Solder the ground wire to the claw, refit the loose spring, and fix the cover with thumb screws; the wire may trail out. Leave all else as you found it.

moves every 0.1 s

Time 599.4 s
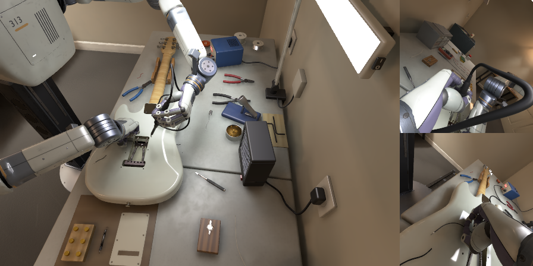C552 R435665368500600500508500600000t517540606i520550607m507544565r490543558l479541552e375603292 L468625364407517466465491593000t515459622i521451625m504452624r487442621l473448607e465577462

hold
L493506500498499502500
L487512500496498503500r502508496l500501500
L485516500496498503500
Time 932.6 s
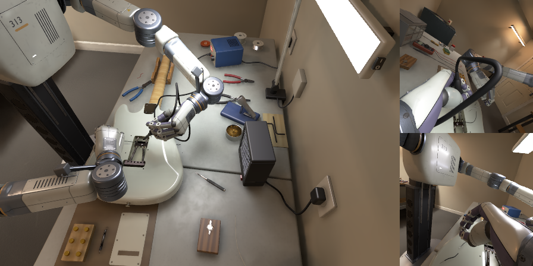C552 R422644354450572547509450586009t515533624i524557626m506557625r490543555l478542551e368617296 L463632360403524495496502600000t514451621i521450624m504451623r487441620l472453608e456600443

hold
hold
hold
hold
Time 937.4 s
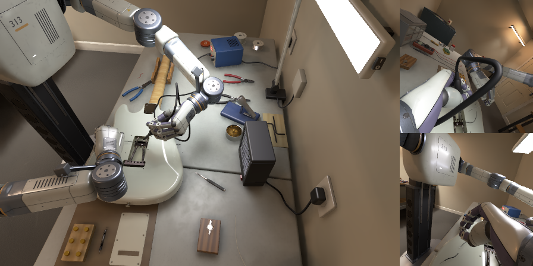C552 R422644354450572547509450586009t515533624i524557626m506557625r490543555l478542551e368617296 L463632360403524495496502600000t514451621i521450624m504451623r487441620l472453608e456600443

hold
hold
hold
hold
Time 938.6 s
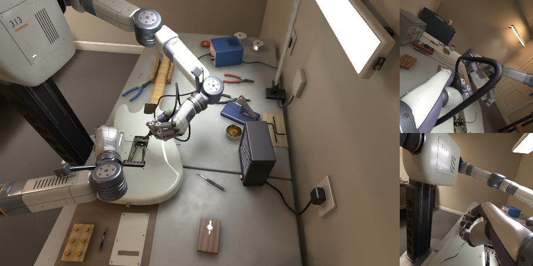C552 R422644354450572547509450586009t515533624i524557626m506557625r490543555l478542551e368617296 L463632360403524495496502600000t514451621i521450624m504451623r487441620l472453608e456600443

hold
hold
hold
hold
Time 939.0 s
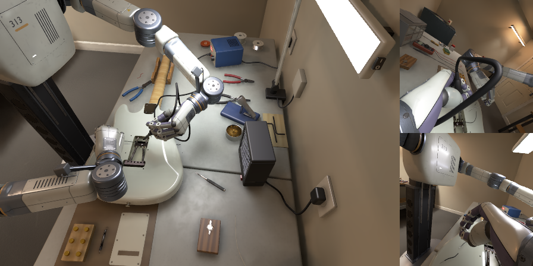C552 R422644354450572547509450586009t515533624i524557626m506557625r490543555l478542551e368617296 L463632360403524495496502600000t514451621i521450624m504451623r487441620l472453608e456600443

hold
hold
hold
hold
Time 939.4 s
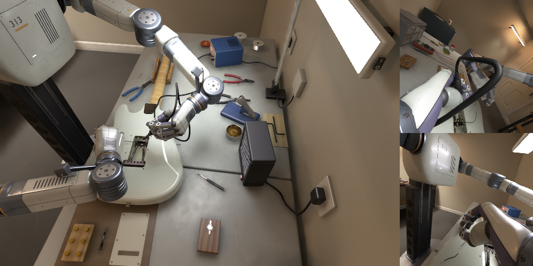C552 R422644354450572547509450586009t515533624i524557626m506557625r490543555l478542551e368617296 L463632360403524495496502600000t514451621i521450624m504451623r487441620l472453608e456600443

hold
hold
hold
hold
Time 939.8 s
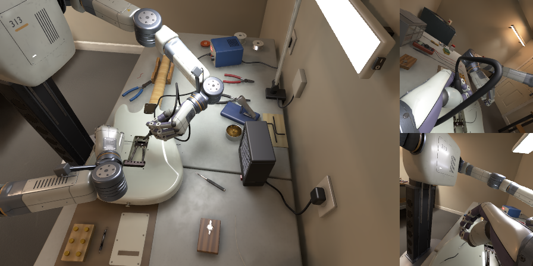C552 R422644354450572547509450586009t515533624i524557626m506557625r490543555l478542551e368617296 L463632360403524495496502600000t514451621i521450624m504451623r487441620l472453608e456600443

hold
hold
hold
hold
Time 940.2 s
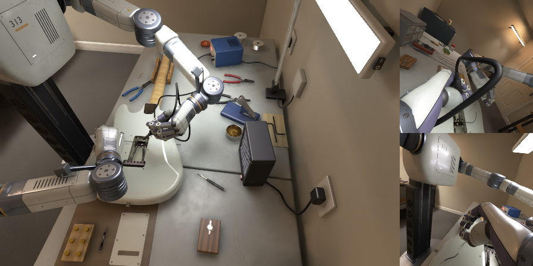C552 R422644354450572547509450586009t515533624i524557626m506557625r490543555l478542551e368617296 L463632360403524495496502600000t514451621i521450624m504451623r487441620l472453608e456600443

hold
hold
hold
hold
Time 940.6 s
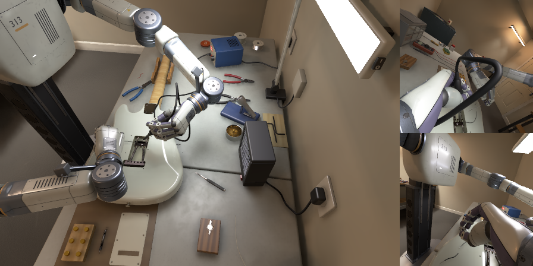C552 R422644354450572547509450586009t515533624i524557626m506557625r490543555l478542551e368617296 L463632360403524495496502600000t514451621i521450624m504451623r487441620l472453608e456600443

hold
hold
hold
hold
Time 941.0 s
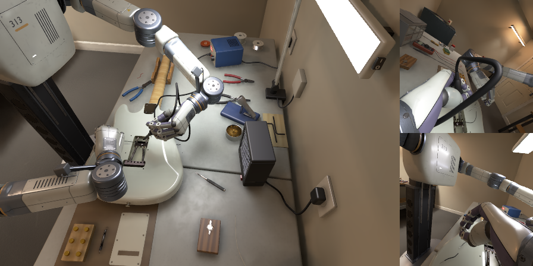C552 R422644354450572547509450586009t515533624i524557626m506557625r490543555l478542551e368617296 L463632360403524495496502600000t514451621i521450624m504451623r487441620l472453608e456600443

hold
hold
hold
hold
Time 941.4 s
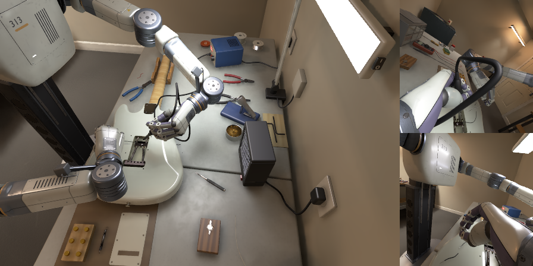C552 R422644354450572547509450586009t515533624i524557626m506557625r490543555l478542551e368617296 L463632360403524495496502600000t514451621i521450624m504451623r487441620l472453608e456600443

hold
hold
hold
hold
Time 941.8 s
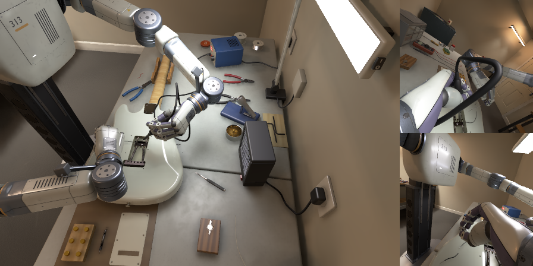C552 R422644354450572547509450586009t515533624i524557626m506557625r490543555l478542551e368617296 L463632360403524495496502600000t514451621i521450624m504451623r487441620l472453608e456600443

hold
hold
hold
hold
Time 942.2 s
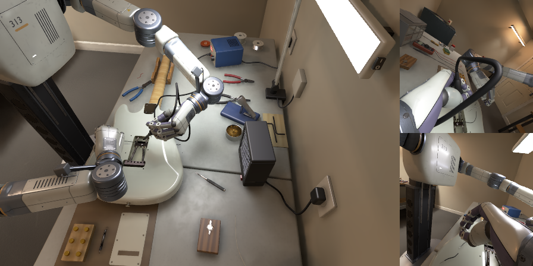C552 R422644354450572547509450586009t515533624i524557626m506557625r490543555l478542551e368617296 L463632360403524495496502600000t514451621i521450624m504451623r487441620l472453608e456600443

hold
hold
hold
hold
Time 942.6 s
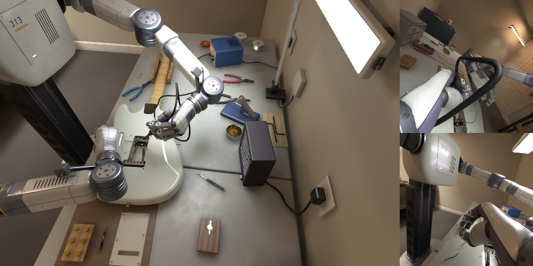C552 R422644354450572547509450586009t515533624i524557626m506557625r490543555l478542551e368617296 L463632360403524495496502600000t514451621i521450624m504451623r487441620l472453608e456600443

hold
hold
hold
hold
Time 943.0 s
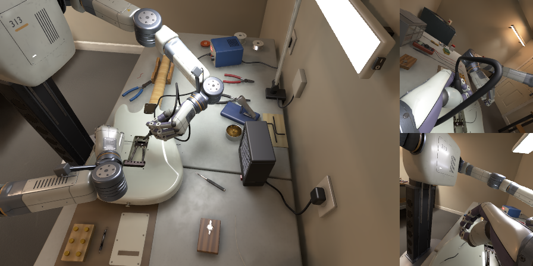C552 R422644354450572547509450586009t515533624i524557626m506557625r490543555l478542551e368617296 L463632360403524495496502600000t514451621i521450624m504451623r487441620l472453608e456600443

hold
hold
hold
hold
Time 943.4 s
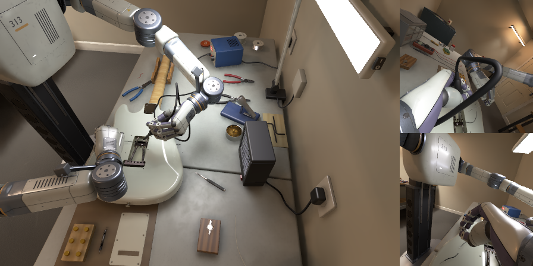C552 R422644354450572547509450586009t515533624i524557626m506557625r490543555l478542551e368617296 L463632360403524495496502600000t514451621i521450624m504451623r487441620l472453608e456600443

hold
hold
hold
hold
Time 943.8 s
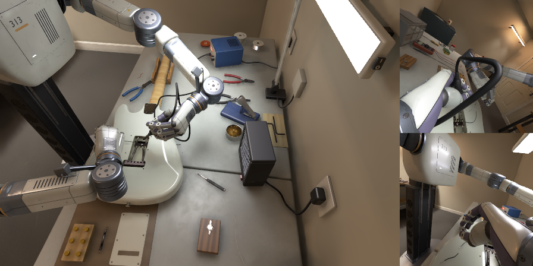C552 R422644354450572547509450586009t515533624i524557626m506557625r490543555l478542551e368617296 L463632360403524495496502600000t514451621i521450624m504451623r487441620l472453608e456600443

hold
hold
hold
hold
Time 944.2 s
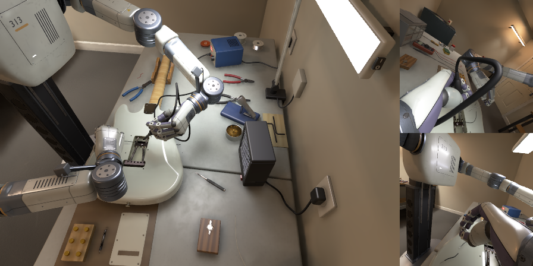C552 R422644354450572547509450586009t515533624i524557626m506557625r490543555l478542551e368617296 L463632360403524495496502600000t514451621i521450624m504451623r487441620l472453608e456600443

hold
hold
hold
hold
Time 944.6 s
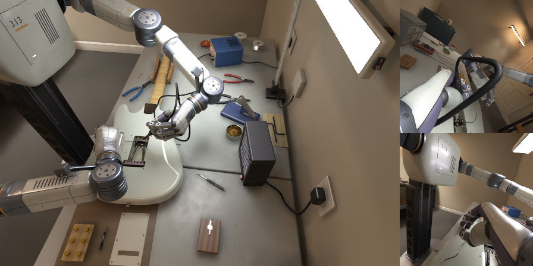C552 R422644354450572547509450586009t515533624i524557626m506557625r490543555l478542551e368617296 L463632360403524495496502600000t514451621i521450624m504451623r487441620l472453608e456600443

hold
hold
hold
hold
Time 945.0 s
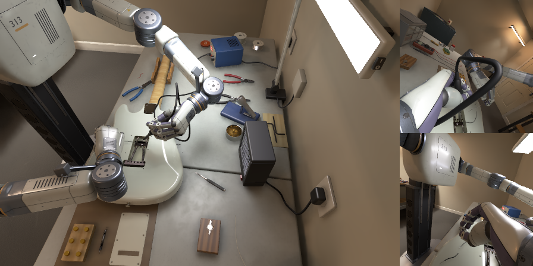C552 R422644354450572547509450586009t515533624i524557626m506557625r490543555l478542551e368617296 L463632360403524495496502600000t514451621i521450624m504451623r487441620l472453608e456600443

hold
hold
hold
hold
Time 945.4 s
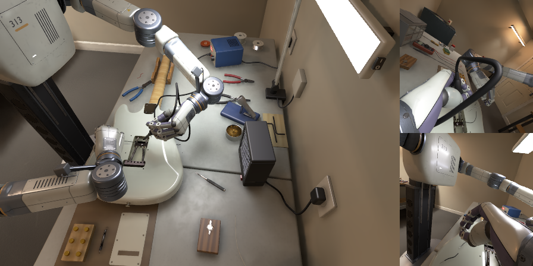C552 R422644354450572547509450586009t515533624i524557626m506557625r490543555l478542551e368617296 L463632360403524495496502600000t514451621i521450624m504451623r487441620l472453608e456600443

hold
hold
hold
hold
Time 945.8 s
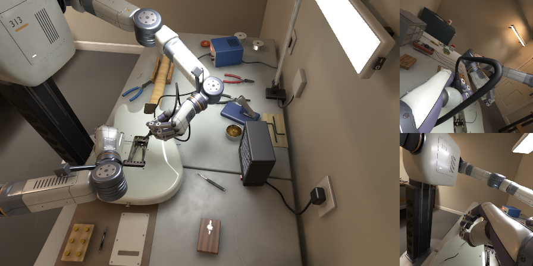C552 R422644354450572547509450586009t515533624i524557626m506557625r490543555l478542551e368617296 L463632360403524495496502600000t514451621i521450624m504451623r487441620l472453608e456600443

hold
hold
hold
hold
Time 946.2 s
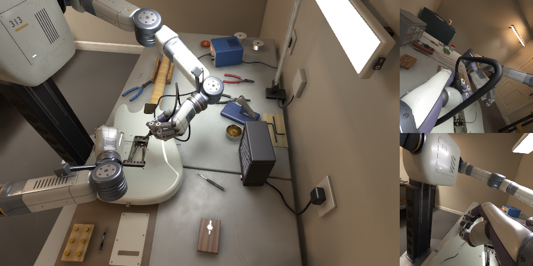C552 R422644354450572547509450586009t515533624i524557626m506557625r490543555l478542551e368617296 L463632360403524495496502600000t514451621i521450624m504451623r487441620l472453608e456600443

hold
hold
hold
hold
